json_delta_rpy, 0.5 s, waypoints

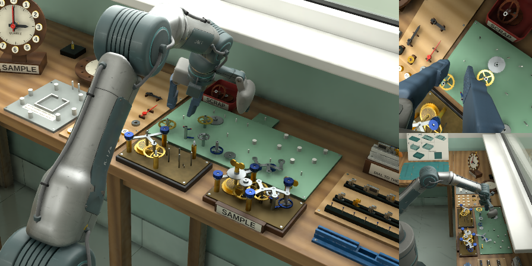R 728 -4 42, 26 26 -93, 12 -96 -24, 34. Base. Camera -617 -438 934, 79 24 -56, 32 -95 5

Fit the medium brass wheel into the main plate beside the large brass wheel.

{"arm": {"position": {"x": -35.6, "y": 13.6, "z": -10.9}, "rotation": {"roll": 0.6, "pitch": 16.1, "yaw": 0.4}}, "base": {"forward": 0.3, "left": 0.1, "turn_left": 0.0}}
